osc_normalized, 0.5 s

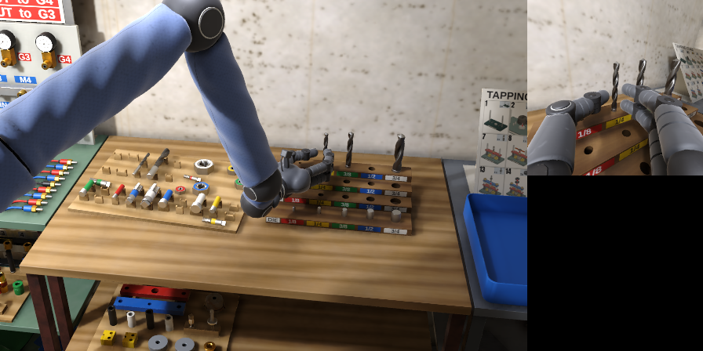R 183 -1196 114, 19 -98 2, -98 -19 -1, 19, tips 0 -21 177, 15 20 178, -15 20 178. Base. Camera -827 -118 967, 64 -56 -53, -66 -76 1

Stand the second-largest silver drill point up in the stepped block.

[-0.009, 0.040, 0.021, 0.000, 0.000, 0.000, 0.75, 0.000, 0.000, 0.000, 0.000, 0.000, 0.000, 0.000, 0.000, 0.000, 0.000, 0.000, 0.000]
